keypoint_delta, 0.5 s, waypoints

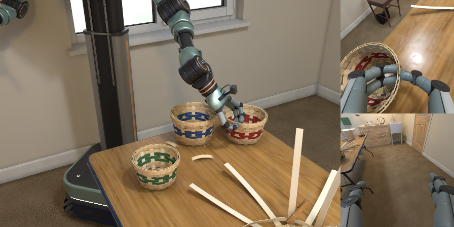R -767 434 1200, 18 43 -88, -98 1 -20, 126, tips 0 -75 146, 12 74 147, -12 74 147. L 205 571 999, 62 76 -16, -48 21 -85, 3, tips 0 12 130, 12 -7 131, -12 -8 131. Camera 652, -2 46 89, 100 3 0

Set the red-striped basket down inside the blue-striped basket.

R500500500 L500474500502500504498502496t500484488i500513491m500513491
